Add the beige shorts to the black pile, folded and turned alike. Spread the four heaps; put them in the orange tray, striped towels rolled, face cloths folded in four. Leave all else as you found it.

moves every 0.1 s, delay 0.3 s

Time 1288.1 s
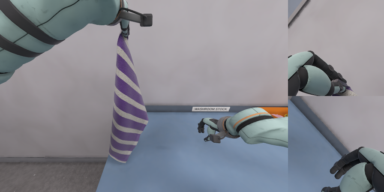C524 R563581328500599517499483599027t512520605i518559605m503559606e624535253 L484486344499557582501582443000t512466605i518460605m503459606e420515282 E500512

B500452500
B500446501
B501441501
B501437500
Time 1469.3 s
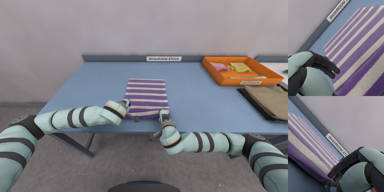C547 R523621325501585553502447585006t513530604i517548605m504548605e597595275 L477610326500598519498519402048t513491604i518431605m504431605e402580284 E500534

L500508493515500499500e498512492
L500512491516500499500e498512492
L500508494510500500500
L500502498503500500500
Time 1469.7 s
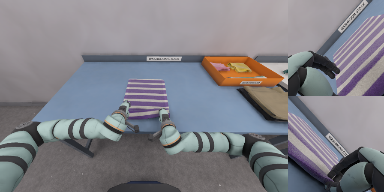C547 R523621325501585553502447585006t513530604i517548605m504548605e597595275 L477612325501592540498540408048t513491604i518431605m504431605e402586281 E500534

L500499499
hold
L500499499
L500502500
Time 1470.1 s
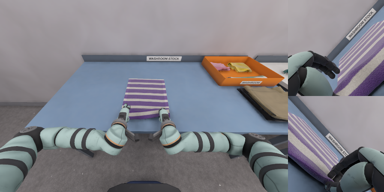C547 R523621325501585553502447585006t513530604i517548605m504548605e597595275 L477615323501585553498553415048t513491604i518431605m504431605e401589278 E500534

L500505501
L500507501
L500507501
hold
hold
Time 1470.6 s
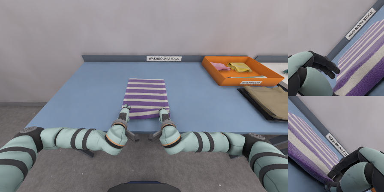C547 R523621325501585553502447585006t513530604i517548605m504548605e597595275 L477617323501585553498553415048t513491604i518431605m504431605e401589278 E500534

hold
L500499500t500494500i500506500m500505500
L500500501t500489500i500511500m500511500
Lt500488500i500512500m500512500
L500500500t500489500i500512500m500512500
